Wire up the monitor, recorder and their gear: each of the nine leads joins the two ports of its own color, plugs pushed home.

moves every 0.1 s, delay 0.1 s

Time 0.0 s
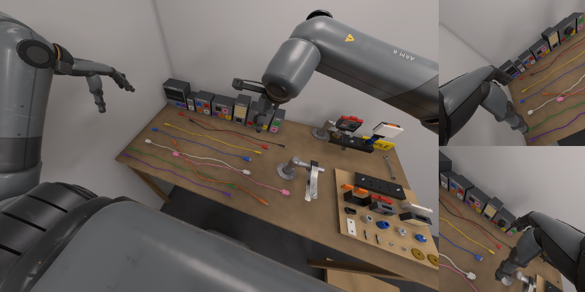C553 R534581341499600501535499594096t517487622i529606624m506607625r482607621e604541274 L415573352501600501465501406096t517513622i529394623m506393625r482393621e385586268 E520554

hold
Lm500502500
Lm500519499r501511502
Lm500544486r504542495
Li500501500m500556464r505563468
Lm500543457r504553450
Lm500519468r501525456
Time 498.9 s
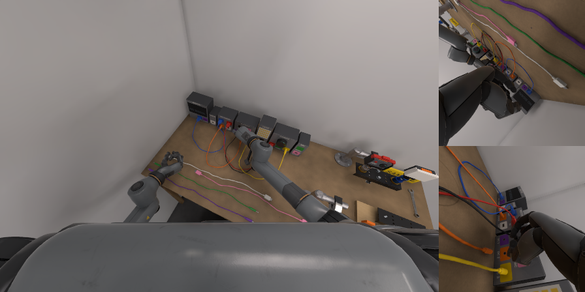C557 R530667373514575564427464558000t518543608i525563608m506544575r487540567e580616253 L446652332482515597407465489015t520473623i525432625m506452619r488467568e411606204 E500558

Rt500501499i500499500m500500499r500500499
Rt500502498i500497500m500500497r500500497
Rt500502498i499496500
R499504500m500500497r500500497
Rm500500497r500500497
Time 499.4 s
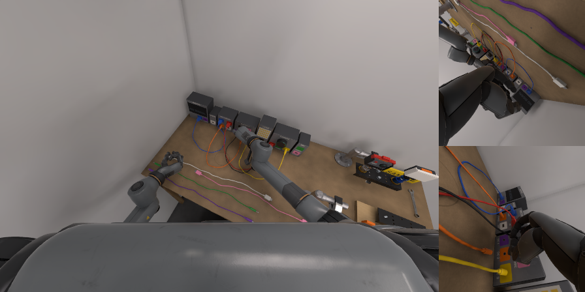C557 R530667373514575565427463558000t518547606i525562608m506544572r487540564e580616253 L446652332482515597407466489015t520473623i525432625m506452619r488467568e412606204 E500558

R500504499m500500497r500500497
Rm500500497r500500497
Rm500500497r500500497
Rm500500497r500501498
Ri500498500m500500497r500501498
Rr500501499
R500500501500500500500r500501499
hold
Ri500498500
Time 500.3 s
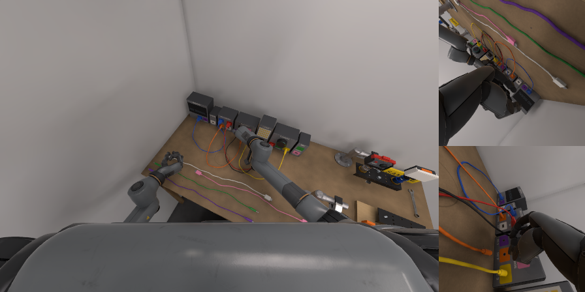C557 R530666374513575565427463558000t518547606i525560608m506544566r487542558e580616253 L446652332482515597407466489015t520473623i525432625m506452619r488467568e412606204 E500558

R501501500t500501500
R500500500500500500500i500498500
hold
Rt500501500
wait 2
Rt500499500m500500501r500500501
Rt500490502i500502500m500500504r500499504
Rt500482503i501505501m500499507r500498507
Rt500481501i501506501m500499508r500498507
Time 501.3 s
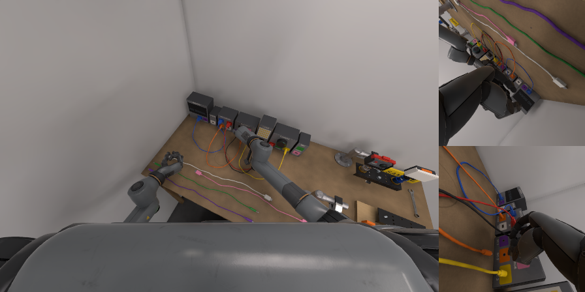C557 R530666374513575565427463558000t517543607i525560608m506544568r487541560e580616253 L446652332482515597407466489015t520473623i525432625m506452619r488467568e412606204 E500558

Ri501506502m500500506r500499505
Rt500494499i501506502
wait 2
Ri501506502
Ri501506503
L499501500
R497499502
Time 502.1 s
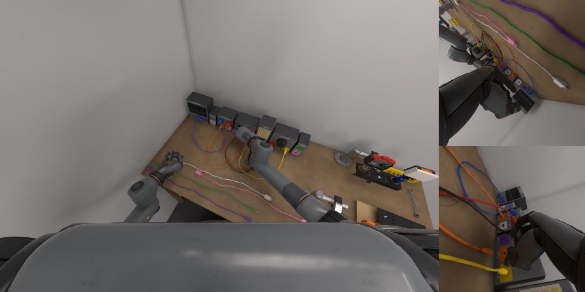C557 R530667373513575564427463558010t517527607i526564608m506544575r487540567e579617253 L446652332482515597407465489015t520473623i525432625m506452619r488467568e411606204 E500558

R497498502i501506503
R498496501499500499500i501507503
R499493500 L500500501
R498490501500499499500
R499491501
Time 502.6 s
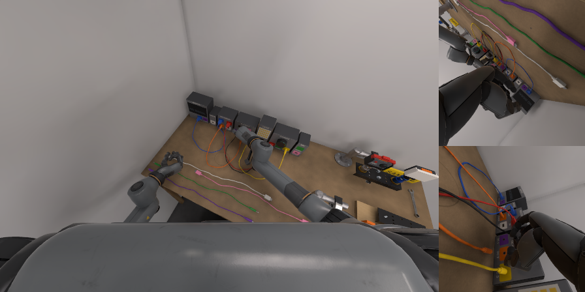C557 R531666373514576564427464558012t517527607i526567609m506544575r487540567e582615253 L446653331482515597407465489015t520473623i525432625m506452619r488467568e412606203 E500558

hold
R498493502
Ri500503501
hold
R498493499
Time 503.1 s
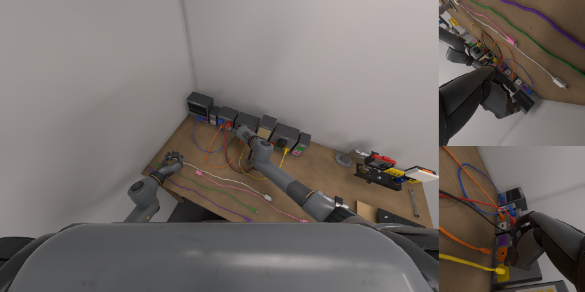C557 R531665372514576563426465558012t517527607i526567610m506544575r487540567e585614254 L446652331482515597407465489015t520473623i525432625m506452619r488467568e411606203 E500558

R498494494
R497491485i500502500
R495487475501500501500
R499485469i500498498
R500479465i500497498
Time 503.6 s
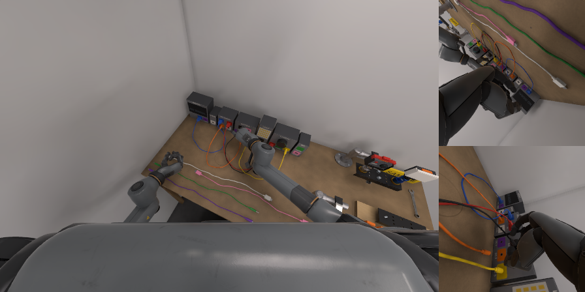C557 R530661365514576564427464558013t517527607i526569611m506544575r487540567e587614250 L446653332482515597407466489015t520473623i525432625m506452619r488467568e412606204 E500558

R507477465i500497499
R515476466
R519478471
R518482476
R512489484e516486487
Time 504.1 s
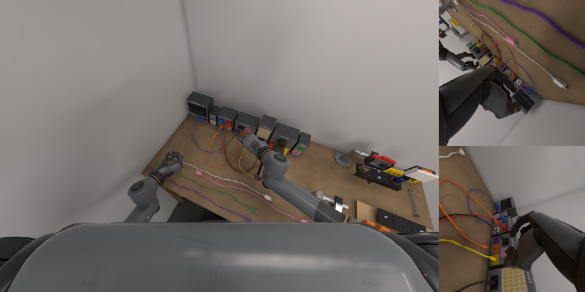C557 R536648347514575564427464558012t517527607i526566609m506544575r487540567e600606236 L446652332482515597407466489015t520473623i525432625m506452619r488467568e412606204 E500558

R506495492e509492495
R502499498e503497498
Re500499500
hold
hold
